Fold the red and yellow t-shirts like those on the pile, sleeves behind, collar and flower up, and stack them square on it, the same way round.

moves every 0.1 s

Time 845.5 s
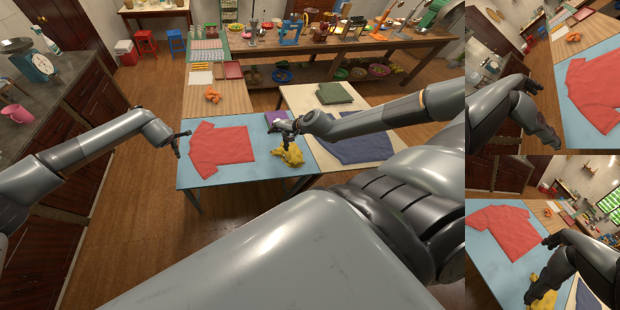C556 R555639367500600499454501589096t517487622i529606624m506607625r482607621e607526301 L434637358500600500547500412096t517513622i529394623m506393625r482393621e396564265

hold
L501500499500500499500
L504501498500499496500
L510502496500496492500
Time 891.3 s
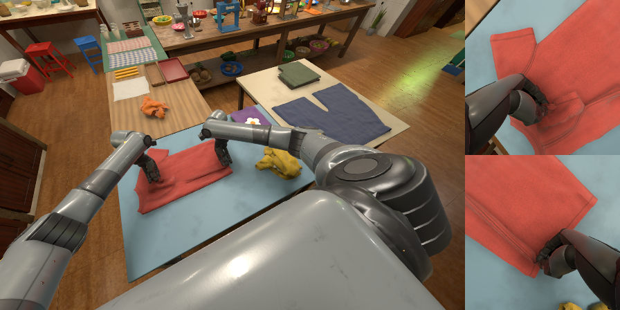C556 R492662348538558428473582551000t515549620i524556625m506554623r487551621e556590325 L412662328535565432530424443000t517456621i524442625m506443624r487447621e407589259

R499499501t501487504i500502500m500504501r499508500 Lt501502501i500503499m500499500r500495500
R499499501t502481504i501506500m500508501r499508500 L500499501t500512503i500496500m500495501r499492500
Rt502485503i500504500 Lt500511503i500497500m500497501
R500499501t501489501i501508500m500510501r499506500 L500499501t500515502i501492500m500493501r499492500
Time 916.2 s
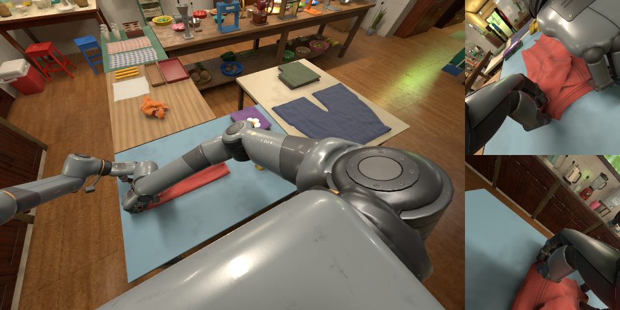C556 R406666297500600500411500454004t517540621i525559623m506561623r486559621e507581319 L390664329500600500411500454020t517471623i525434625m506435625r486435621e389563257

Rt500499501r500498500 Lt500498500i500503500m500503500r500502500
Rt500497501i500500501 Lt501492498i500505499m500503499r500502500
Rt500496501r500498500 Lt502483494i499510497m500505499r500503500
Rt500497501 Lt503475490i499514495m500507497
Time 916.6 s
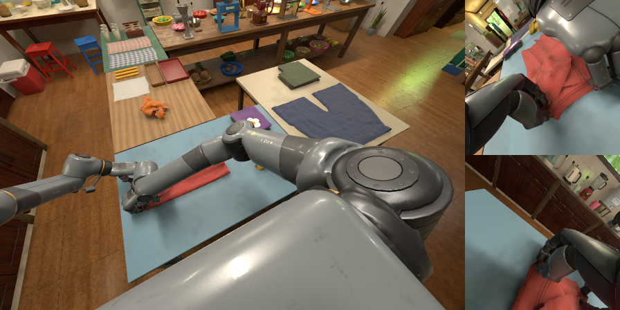C556 R406666297500600500411500454005t517538622i525560624m506561624r487557621e507581319 L390664329500600500411500454007t518462621i525440623m506439623r486439621e389563257

Rt500499500i500499500m500499500 Lt503477490i499513495m500507498r500503500
Rr500499500 Li499511496m500506498r500502500
Rt501506498i500495498m500497499 L499501500t503484492i499513495m500505499r500502500
Rt501513496i499491497m500495499 Lt502487494i499511496r500502500
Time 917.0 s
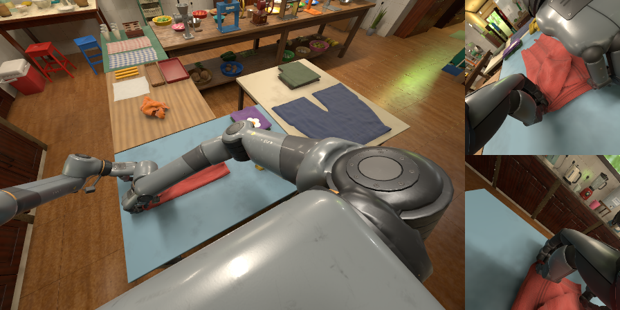C556 R406666297500600500411500454004t517539622i525559624m506560624r487555621e507581319 L390665329500600500411500454000t518451618i524444622m506443622r486442621e389563257

Rt502516494i499490496m500495498 Lt502488495m500506499r500503500
Rt502516493m500495498 Lt502489495i499510496
R500500500t503521490i499486494m500493497r500499500 Lt502488495i499512496m500506498r500502500
Rt504522490 L499502499t503487494i499513495m500507497r500502500
Rt504523489i499484494m500493497 Lt503484492i499515494m500508497
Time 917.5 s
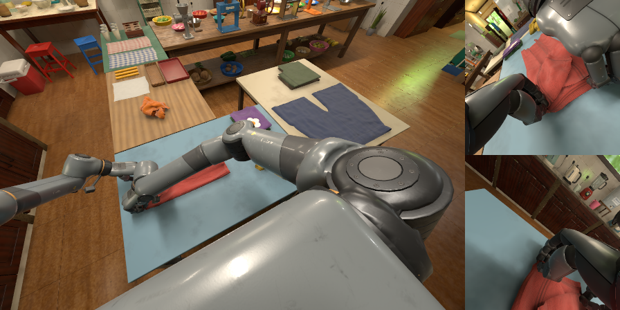C556 R406666297500600500411500454000t516542621i524558624m506557623r487554621e508581319 L390664329500600500411500454000t517451618i524444623m506443623r487446621e389563257

Rt505524488m500492497r500499500 Li499515494r500502500
Rt505524488i499483493r500499500 Lt504483491
Rt505525488i499483493m500491497r500498500 Li499516493m500509496
hold
Ri499482492m500491496
Rt505525487r500499500
Rm500490496
hold
hold
R500501500t505526487
R500502500i498481492m500490495
Rr500499500
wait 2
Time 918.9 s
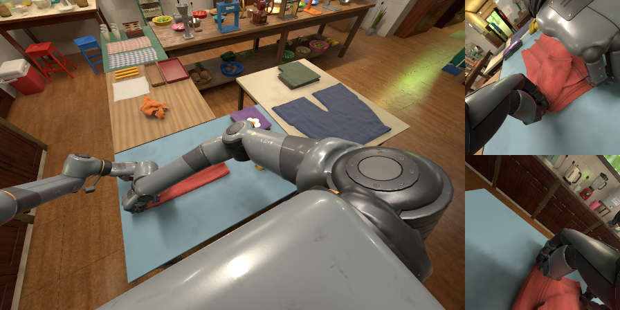C556 R406666297500600500411500454000t515543621i524557624m506557625r487551621e507581319 L390664329500600500411500454000t517450618i524444624m506444624r487448621e389563257

hold
R501497501500500501500 L500498500
R503492502499500501500 L502493501499500501500
R504489503499500501500 L503490502499500502500
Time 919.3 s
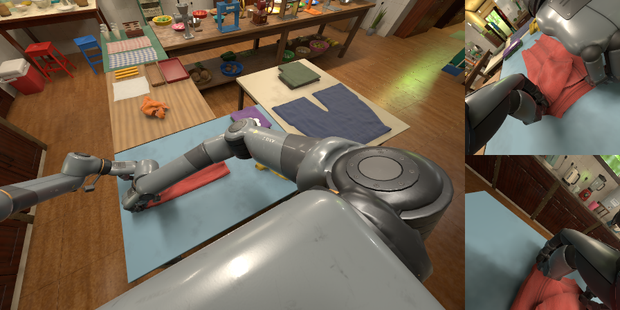C556 R407663297499600499411499454000t515543621i524557624m506557625r487551621e509580320 L391662329499600499411499454000t517450618i524445624m506444624r487448621e389561257

R505489503499500502500 L505489502499500502500
R505489502 L505489502t504483491r500501500
R504489502499500501500 L504489502499500501500e497493496
R503489502499500501500 L503489502499500502500e497492498
